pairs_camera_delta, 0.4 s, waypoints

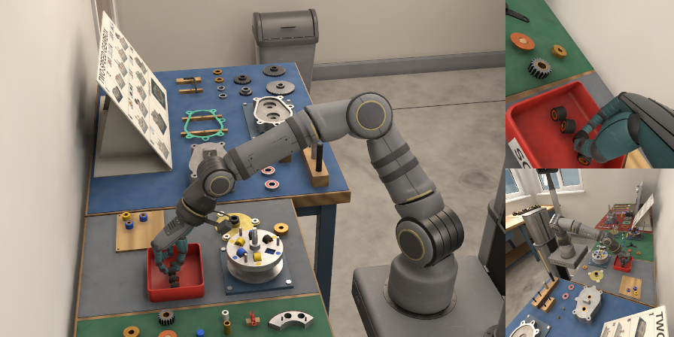R -163 199 1402, 1 83 56, -94 21 -29, 3, tips 13 29 104, 13 51 105, 5 38 53. Base. Camera 979, -1 -83 -56

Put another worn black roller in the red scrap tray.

position x=+0 y=+1 z=+1 rotation rx=+0.1 ry=-0.1 rz=+0.1 grip=-3 thumb thumb_x=+1 thumb_y=+10 thumb_z=-3 index index_x=+2 index_y=-10 index_z=-3 middle middle_x=+0 middle_y=+0 middle_z=+0 | base forward=+0 left=+0 turn_left=+0.0
